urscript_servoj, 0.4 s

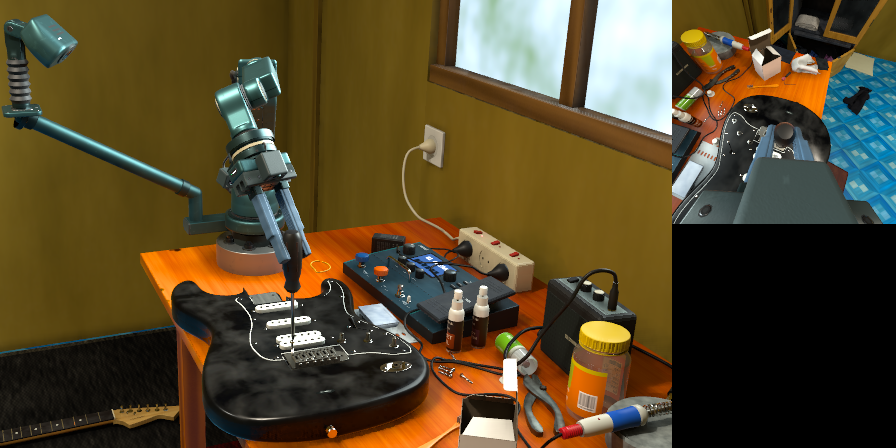R joints 17 33 58 24 55 -38, 457 -97 926, 62 16 -76, 24 -97 -1, 23. Camera 1474 -485 1359, -86 38 -34, 40 92 3
servoj([0.2964, 0.5839, 1.0116, 0.4214, 0.9667, -0.6694])
rq_move(181)

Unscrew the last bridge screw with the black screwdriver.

servoj([0.2891, 0.6287, 0.9179, 0.4002, 1.0349, -0.6616])
rq_move(255)
